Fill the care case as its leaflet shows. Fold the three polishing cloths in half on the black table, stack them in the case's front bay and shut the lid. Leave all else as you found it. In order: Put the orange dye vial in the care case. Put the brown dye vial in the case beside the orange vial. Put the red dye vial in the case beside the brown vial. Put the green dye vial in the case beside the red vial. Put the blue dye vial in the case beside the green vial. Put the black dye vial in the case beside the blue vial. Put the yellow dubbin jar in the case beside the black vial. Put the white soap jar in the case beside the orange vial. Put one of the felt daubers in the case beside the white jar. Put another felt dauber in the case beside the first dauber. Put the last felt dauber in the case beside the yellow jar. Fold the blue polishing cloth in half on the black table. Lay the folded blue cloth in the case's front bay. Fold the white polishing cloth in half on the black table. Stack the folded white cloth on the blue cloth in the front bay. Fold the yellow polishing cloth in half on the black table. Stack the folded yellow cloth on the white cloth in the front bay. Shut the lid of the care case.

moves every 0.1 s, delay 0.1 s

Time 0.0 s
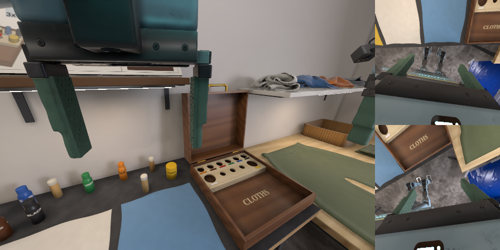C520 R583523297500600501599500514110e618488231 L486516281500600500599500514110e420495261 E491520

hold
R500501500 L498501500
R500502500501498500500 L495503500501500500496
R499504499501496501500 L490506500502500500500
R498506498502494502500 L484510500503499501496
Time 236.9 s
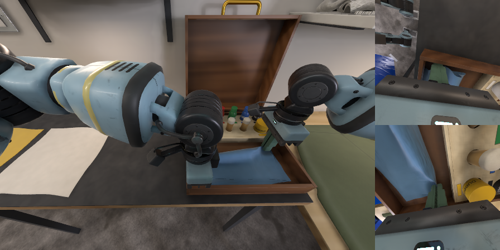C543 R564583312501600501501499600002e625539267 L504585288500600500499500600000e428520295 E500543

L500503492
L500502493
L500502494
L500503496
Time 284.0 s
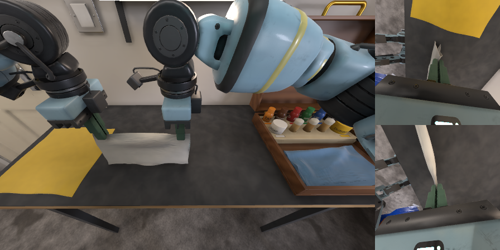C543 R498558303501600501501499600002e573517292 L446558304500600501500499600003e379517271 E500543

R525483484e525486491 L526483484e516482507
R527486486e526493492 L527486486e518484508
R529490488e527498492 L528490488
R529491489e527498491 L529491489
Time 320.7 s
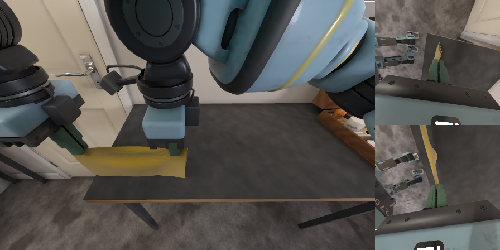C543 R493555290501600501502499600002e568516292 L442554291500600500501500600003e373517263 E500543

hold
hold
hold
hold
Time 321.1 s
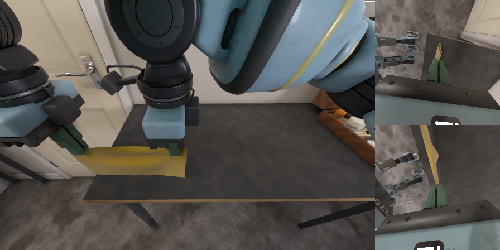C543 R493555290501600501502499600002e568516292 L442554291500600500501500600003e373517263 E500543

hold
hold
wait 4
R500502500 L500502500
R500505500 L500504500500499499500
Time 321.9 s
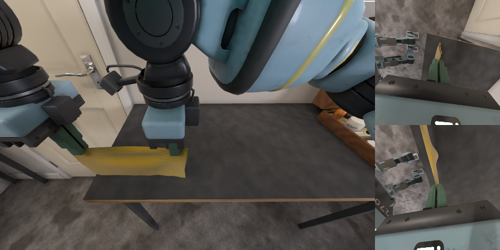C543 R493555290501600501502499600002e568516293 L442554291500600500501500600003e373517263 E500543

R501509501 L500508501
R501512502 L499512502e498502498
R500514505500501500500 L500515505
R500515507 L500515508
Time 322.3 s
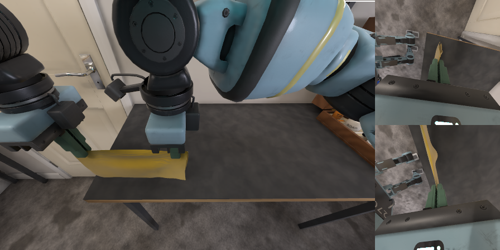C543 R493559291501600500502499600002e568519293 L442559291501600500500500600003e372519263 E500543

R501514511 L500514511
R501512515e502504501 L500512514
R500508517 L500508517
R500505518 L500505518
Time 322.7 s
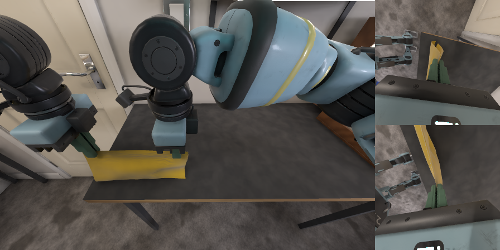C543 R493565296501600500503500600002e569522294 L442564297501600500500500600003e373521266 E500543

R500505518 L500505519
R501505518 L500505519
R501505518 L500505518
R500506518 L500507517
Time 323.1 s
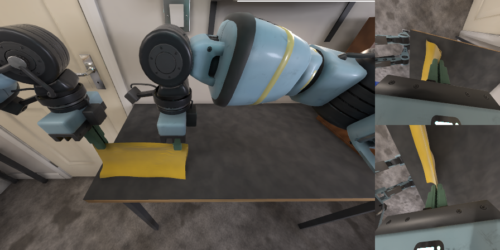C543 R494567304501600500502500600002e569524295 L442566305501600500500500600003e375522269 E500543

R500508517 L500508517
R500509517 L500509517
R500510517 L500510516
R500510516 L500511516e504502505
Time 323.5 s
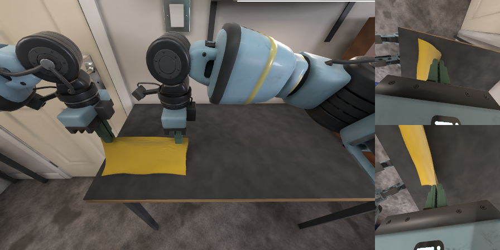C543 R494570312501600500503500600002e567527295 L443570312501600500500500600003e378525272 E500543

R500512515 L500511515e505500505
R501513514 L500512514e505504506
R501513513 L500513513e504507506
R500514512 L500514512501500500500e504505505
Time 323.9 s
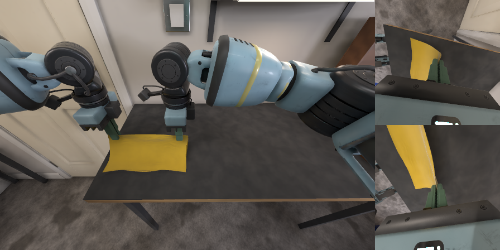C543 R494576318501600500502500600002e566530296 L443575319501600500500500600003e380526275 E500543

R500515510 L500515511
R501516509 L500516509
R500514508e500504500 L500514507
R500513505 L500512505
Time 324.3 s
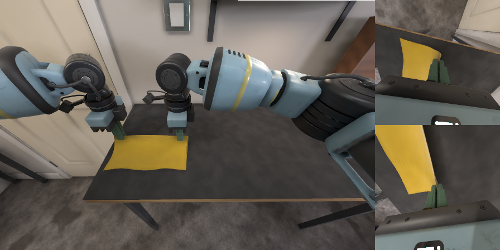C543 R494582323501600500503500600002e566533296 L443582323501600500500500600003e381528277 E500543

R500508503 L499509504
R500505502 L500506502
R500502501 L500502501
hold
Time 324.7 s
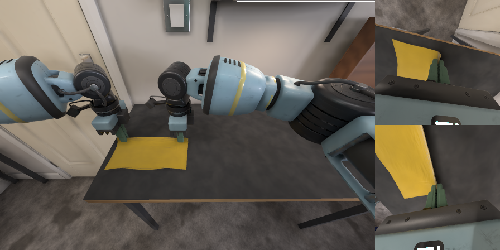C543 R494586324501600500503500600002e565535297 L443585325501600500500500600003e382530277 E500543

hold
R500500502500500500540 L500500502500500500540
R501500504500500500540 L500500504500500500540
R500498503500500500539 L500498503500500500540
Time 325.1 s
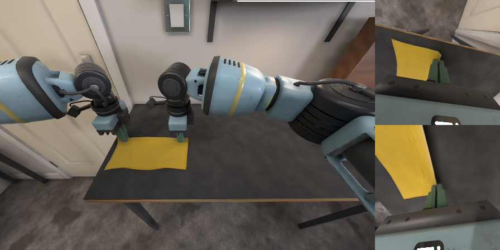C543 R494586325501600500503499600012e565535297 L443585326501600500500500600009e382530278 E500543

R500496501 L500496501500500500528
R500496500 L500496500
R500497500 L500497499
R500498500 L501498500
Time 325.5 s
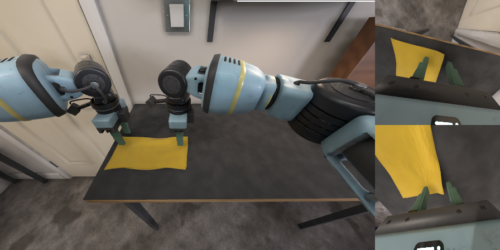C543 R494585325501600501502499600044e565534297 L443584326501600500500500600044e382529278 E500543

hold
hold
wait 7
R500502500 L499502500
R500505500 L499505501
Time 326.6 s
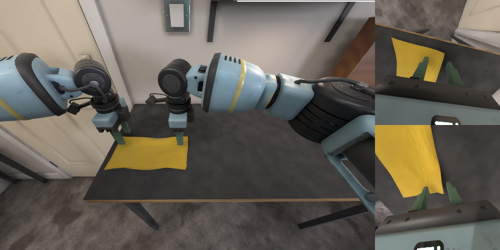C543 R494584325501600501503499600044e565534297 L443584326501600501500499600044e382529278 E500543

R500507501 L500507501
R500507501 L500507500
R500507500 L500507500
R499505499 L500505500
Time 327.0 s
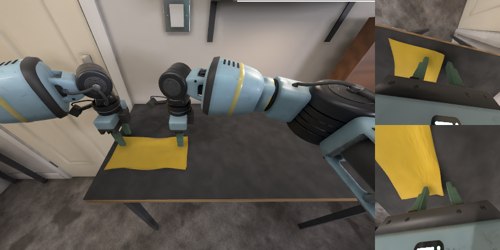C543 R494587326501600501503499600044e565536297 L443587326501600500500500600044e382531278 E500543

R500503500 L500503500
R500501500
hold
R500499500500500500488 L500500500500500500488
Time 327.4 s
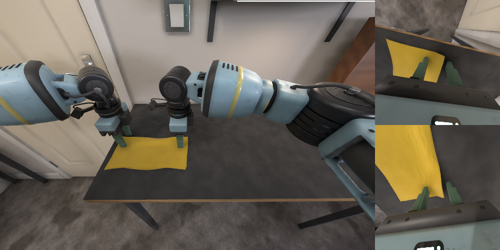C543 R494588325501600501503499600044e565536297 L443588326501600500500500600044e382531278 E500543

hold
hold
hold
R500500500500500500489 L500500500500500500489
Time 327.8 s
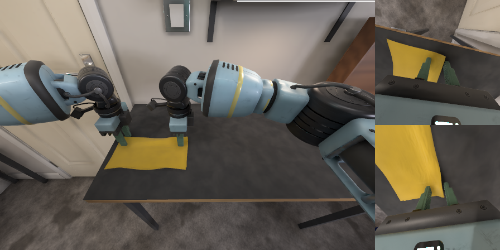C543 R494588325501600501503499600032e565536297 L443588326501600500500500600032e382531278 E500543

hold
hold
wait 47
R500500500500500500490 L500500500500500500490
hold
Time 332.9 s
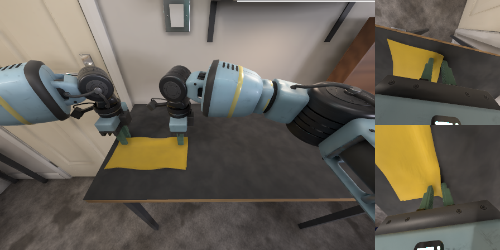C543 R494588325501600501503499600021e565536297 L443588326501600500500500600021e382531278 E500543

hold
L500500500500500501497
hold
L500500500500500500503
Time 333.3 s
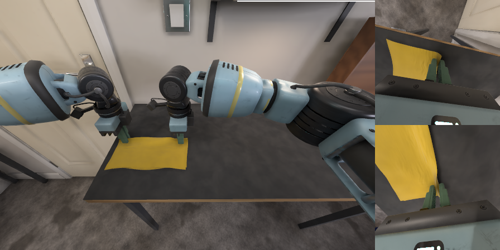C543 R494588326501600501503499600011e565536297 L443588326500600501500499600007e383531278 E500543

R499501500500500500489 L500500500500500499495
L500500500500500500495
R500500500 L500500500500500500492
hold
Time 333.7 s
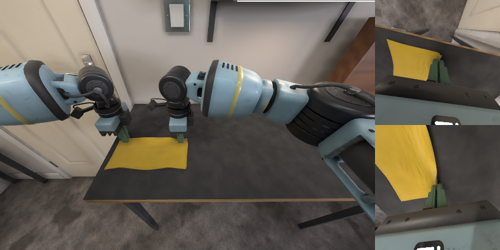C543 R494588326501600501503499600002e565536297 L443588326501600500500500600003e382531278 E500543

hold
hold
R500497499 L500497499
R500493497 L499493498
R499487495 L499486495
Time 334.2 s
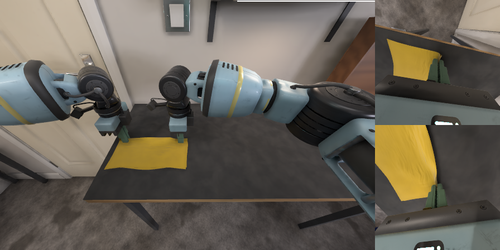C543 R494587325501600501503499600002e565536297 L443587326501600500500500600003e382530278 E500543

R500481493 L500481492500500501500
R501475489500499501500e505483498 L501475489
R502471486e506482498 L502472487
R503471484500500500500e505485497 L503471484
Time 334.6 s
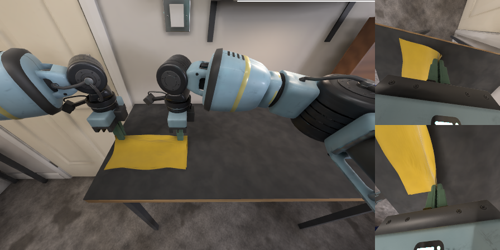C543 R494580322500600501502499600002e566531296 L443579323500600501500499600003e381527276 E500543

R505472483e506486497 L505471482
R508473483e510484496 L509473482
R512476483 L511476483
R515475484 L515476484
